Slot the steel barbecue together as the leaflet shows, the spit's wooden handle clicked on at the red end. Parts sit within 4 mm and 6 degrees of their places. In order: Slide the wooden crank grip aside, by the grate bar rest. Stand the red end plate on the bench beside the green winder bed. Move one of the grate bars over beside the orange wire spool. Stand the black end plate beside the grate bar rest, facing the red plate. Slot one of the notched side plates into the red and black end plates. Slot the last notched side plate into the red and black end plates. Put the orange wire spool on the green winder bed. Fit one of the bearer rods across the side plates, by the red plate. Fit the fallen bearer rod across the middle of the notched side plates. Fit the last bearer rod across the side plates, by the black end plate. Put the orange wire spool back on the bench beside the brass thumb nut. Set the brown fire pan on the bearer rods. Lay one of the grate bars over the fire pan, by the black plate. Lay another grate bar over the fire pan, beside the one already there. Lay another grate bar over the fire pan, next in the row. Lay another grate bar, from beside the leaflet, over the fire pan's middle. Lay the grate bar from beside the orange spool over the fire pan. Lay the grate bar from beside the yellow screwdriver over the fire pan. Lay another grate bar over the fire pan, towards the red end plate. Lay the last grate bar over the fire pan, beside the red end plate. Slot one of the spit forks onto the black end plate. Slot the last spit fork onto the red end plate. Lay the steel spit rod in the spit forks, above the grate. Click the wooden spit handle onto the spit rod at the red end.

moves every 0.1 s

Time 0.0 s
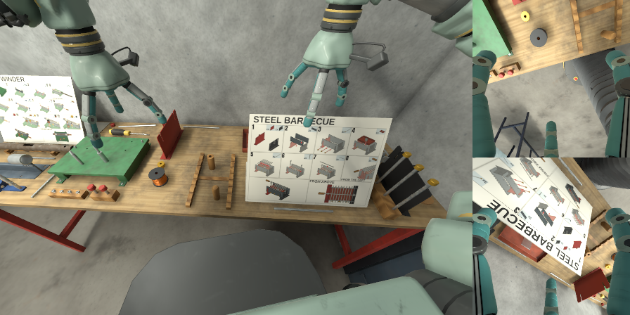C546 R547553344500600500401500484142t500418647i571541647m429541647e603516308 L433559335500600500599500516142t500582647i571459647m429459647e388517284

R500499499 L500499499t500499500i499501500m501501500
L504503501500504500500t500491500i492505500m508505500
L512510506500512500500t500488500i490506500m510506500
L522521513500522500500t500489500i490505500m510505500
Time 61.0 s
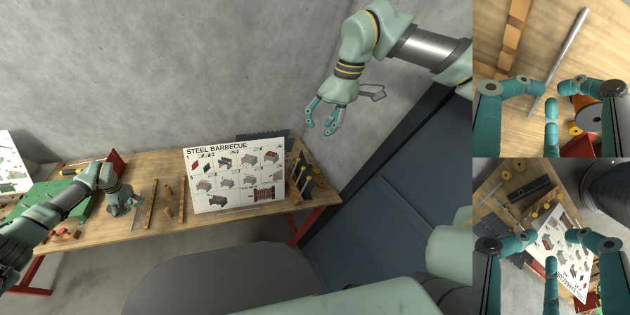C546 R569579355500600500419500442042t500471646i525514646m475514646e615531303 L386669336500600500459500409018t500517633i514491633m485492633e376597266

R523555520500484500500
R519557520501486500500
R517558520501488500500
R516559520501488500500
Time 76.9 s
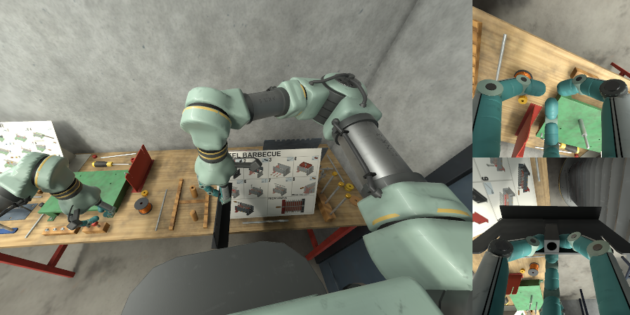C546 R490599308501600500448500415008t500485645i513508645m496503645e557544330 L388637310501600499446500416018t500517633i514491633m485492633e363577244

B508508510
B512506511
Rt499531478i462477461 B524511519
B536518529
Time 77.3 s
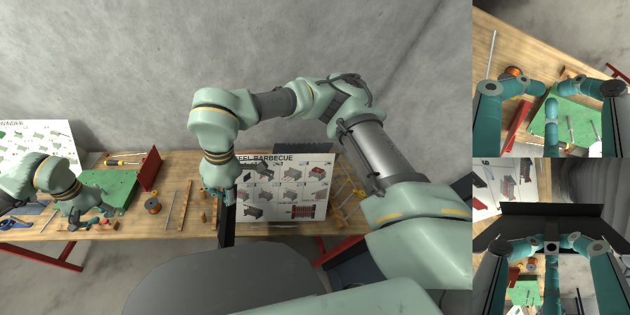C545 R491597309499600501447501415008t500485645i513508645m496503645e554544336 L387633311499600501446500416017t500517633i514491633m485492633e357577249

B543522534
B544524534
B539522530
B528516522
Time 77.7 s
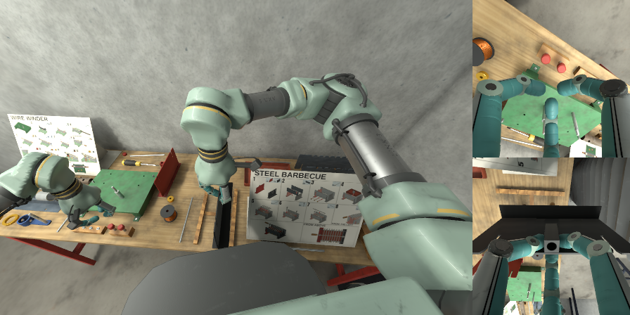C546 R490599308501600499447500415008t500485645i513508645m496503645e557544329 L388637310501600498446499416018t500517633i514491633m485492633e363577242

B513507511
hold
hold
hold
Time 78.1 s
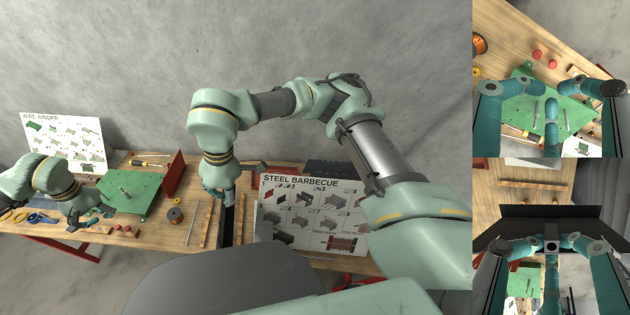C546 R492597307500600501447501415008t500485645i513508645m496503645e556544332 L389635309500600500446500416018t500517633i514491633m485492633e360577244

hold
hold
hold
hold
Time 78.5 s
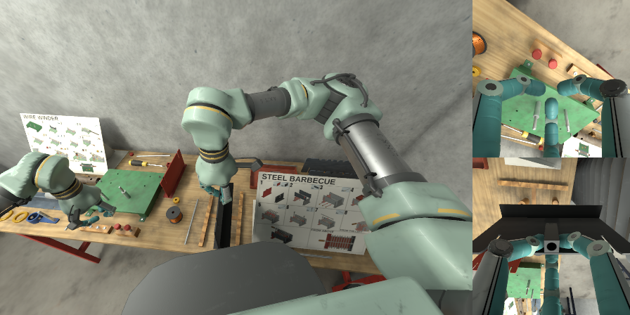C546 R490598309501600500447500415008t500485645i513508645m496503645e556544332 L387636311501600499446500416018t500517633i514491633m485492633e361577245

hold
hold
hold
hold
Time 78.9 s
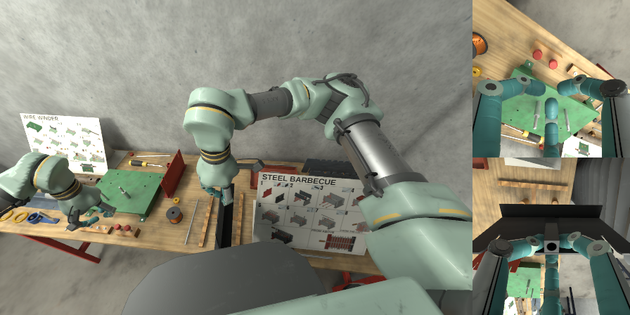C546 R490598308500600500448501415008t500485645i513508645m496503645e555544332 L387635310500600500446500416018t500517633i514491633m485492633e360577245

R498502512t499531478i461478460m536480462
R496507525t499531478
R494514541500501500500t499531478
R493518550t499531478
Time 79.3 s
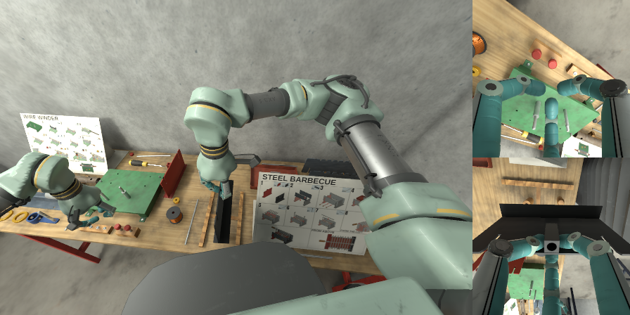C546 R489601315501600500447500415008t500485645i513508645m496504645e557545332 L387636310500600500446500416018t500517633i514491633m485492633e361577245

R493521556501502500500t499531478 L503497498
R492522559t499531478
R491522559t499531478
R490522559501501501500t499531478
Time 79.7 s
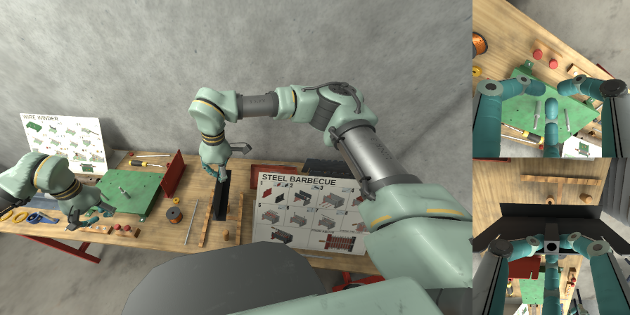C546 R485610336501600500446500416008t500485645i513509645m496504645e555549332 L388636310500600500446500416018t500517633i514491633m485492633e360577245

R490522559t499531478
R491522559501502500500t499531478
R492523558501502500500t499531478
R495527554501502500500t499531478
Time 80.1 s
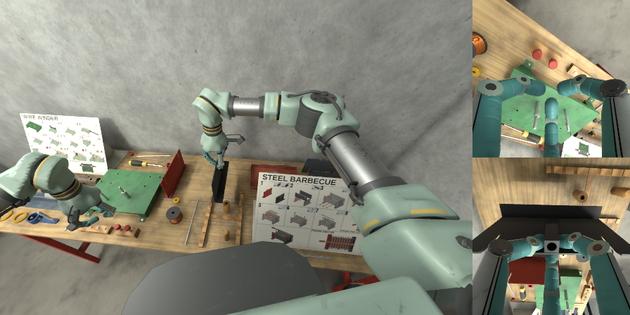C546 R482620357501600500444500417008t500485645i513509645m496504645e548554332 L388636310500600500446500416018t500517633i514491633m485492633e360577245

R504535541501503501500t499531478
R514544526501504501500t498531478m536481462
R520543510500505500500t498531478
R519535501500504500500t498531478
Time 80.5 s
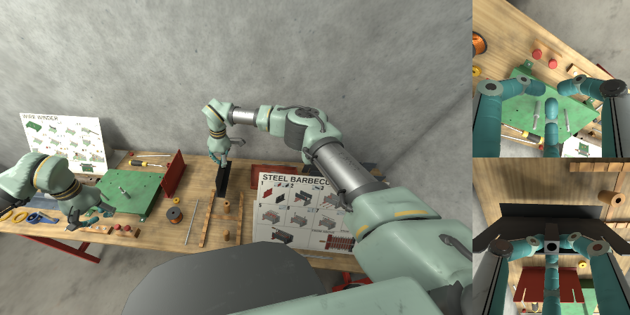C546 R485635369501600500441500420008t500485645i513509645m496504645e545564331 L388636310500600500446500416018t500517633i514491633m485492633e361577244

R512518497t498531478
Rt498530479
R501497498t498531478i462477460
Rt498531478
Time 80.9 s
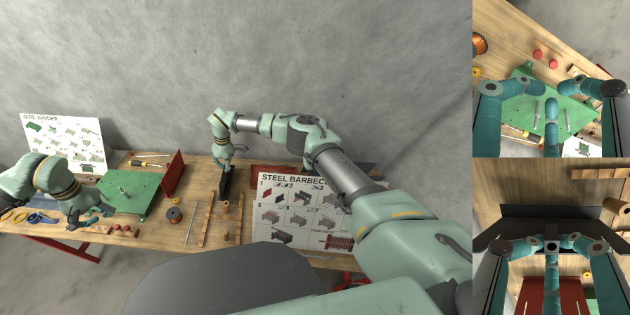C546 R488641369501600500439500421008t500485645i513509645m496504645e546568331 L388635310500600500446500416018t500517633i514491633m485492633e360577244

Rt498531479
R501496498t498531478
R502502497t498531478
R502508497500499501500t498531478
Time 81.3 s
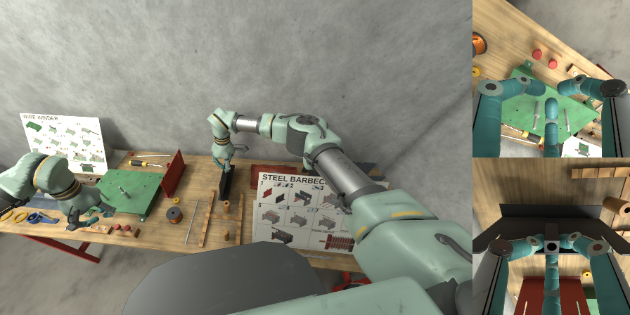C546 R488642369501600500439500421008t500485645i513508645m496504645e546568331 L388636310500600500446500416018t500517633i514491633m485492633e360577244

R502513496t498530478
R501513497t498530478
R501510497500499500500t498531478
R501506498t498530479
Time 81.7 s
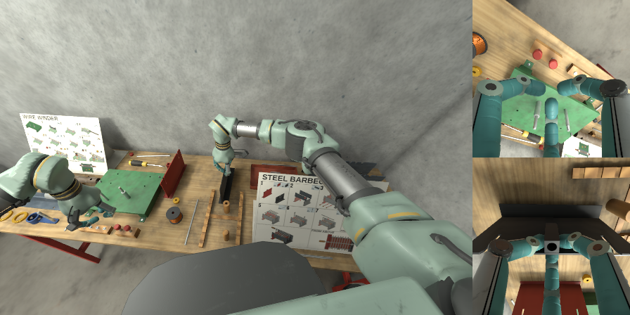C546 R488648368500600499440499420008t500485645i513509645m496504645e546572330 L388636310500600500446500416018t500517633i514491633m485492633e360577244

Rt498530479
Rt498530479
R502496498t498530479
Rt498530479
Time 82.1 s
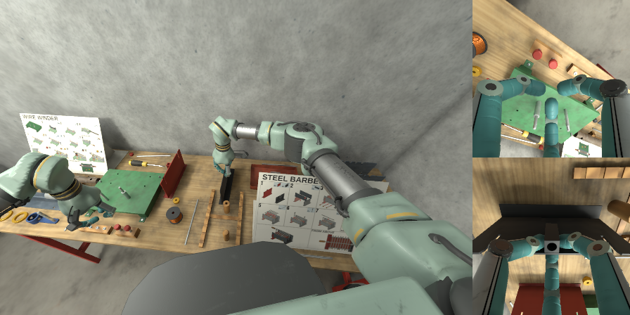C546 R488649368500600499440500420008t500485645i513509645m496504645e546573330 L388636310500600500446500416018t500517633i514491633m485492633e360577244

Rt498530479
R501498498t499524485i468481472m530484473
Rt500509496i487493493m512494493
Rt500499500i501500500m499500500
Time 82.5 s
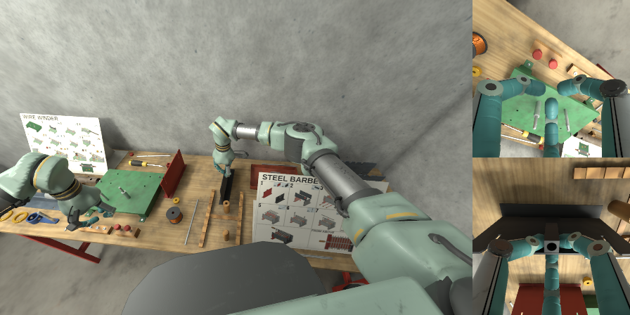C546 R488649369500600500440500420010t500484645i514509645m495504646e545573330 L388636310500600500446500416018t500517633i514491633m485492633e360577245

Rt500498500i501501500m498501500
Rt500497499i502502499m498502499
Rt500497499i502502499m497502499
Rt500488500i510506500m483510500
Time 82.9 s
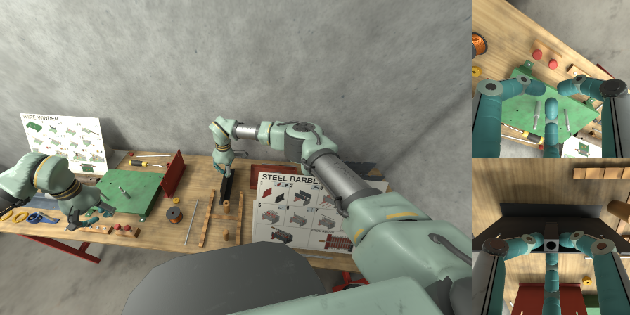C546 R488649369500600500440500420018t500480645i517510645m492506645e545573330 L388636310500600500446500416018t500517633i514491633m485492633e360577245

Rt500486501i511506501m484509501
Ri510506501m487507501
Rt500499501i502501501
Rt500504501i499499501
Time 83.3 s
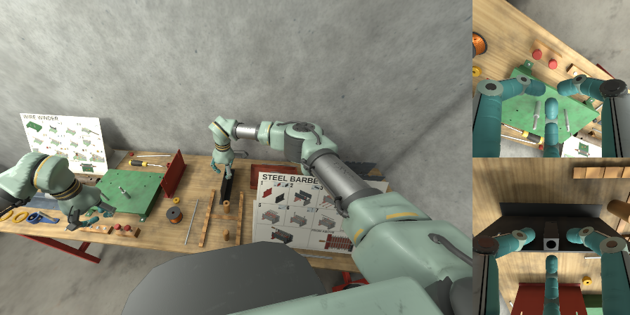C546 R488649369500600500440500420044t500469646i526516646m477514646e545573330 L388636310500600500446500416018t500517633i514491633m485492633e360577245

hold
Rm499500500
hold
R501498499
R501492499
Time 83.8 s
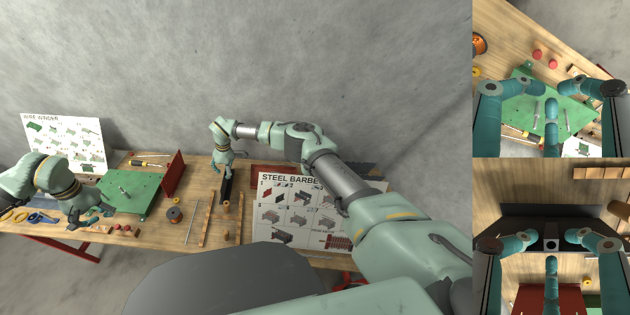C546 R488649369500600499440500420041t500472647i525515647m476514647e545573330 L388636310500600500446500416018t500517633i514491633m485492633e360577245

R503484499
R511473498501496500500
R521467498500492500500
R539468498500484500500
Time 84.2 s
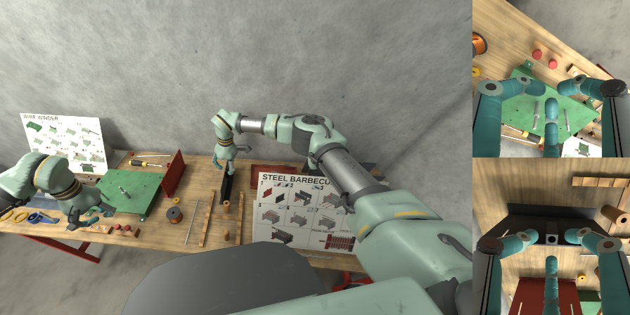C546 R492640369500600500445500416041t500472647i525514647m476514647e550568332 L388636310500600500446500416018t500517633i514491633m485492633e361577245

R554474497500478500500
R564480497500474500500
R566481497500473500500
R566481497500473500500
